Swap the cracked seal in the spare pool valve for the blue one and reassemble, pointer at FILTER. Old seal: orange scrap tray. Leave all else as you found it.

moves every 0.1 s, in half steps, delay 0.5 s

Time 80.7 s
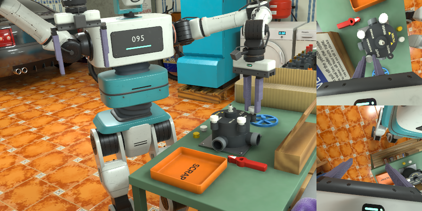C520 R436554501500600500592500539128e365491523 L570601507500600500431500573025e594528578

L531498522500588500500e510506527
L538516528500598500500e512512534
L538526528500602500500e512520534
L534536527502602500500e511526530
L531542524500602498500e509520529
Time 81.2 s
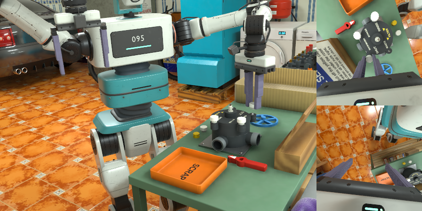C520 R436554501500600500592500539128e365491523 L572597509500600500459500591025e595528580

L526548519500602498500
L521554516500604498500
L516556510500604500500
L511556507500602500500e502514507
L507554504500600500500
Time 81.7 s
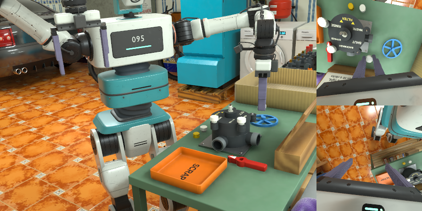C520 R437554501500600500592500539128e365492523 L582605516500600500551500586025e598533590

L503552503500596500500
L502542500498582500500
L502526500498562500500
L500514500500534500500
L500506500500510500517
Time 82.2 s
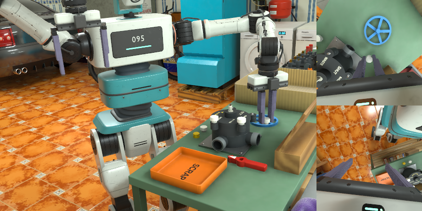C520 R436554501500600500592500539128e365492523 L586620519500600500600500505025e599539591

hold
hold
hold
hold
hold
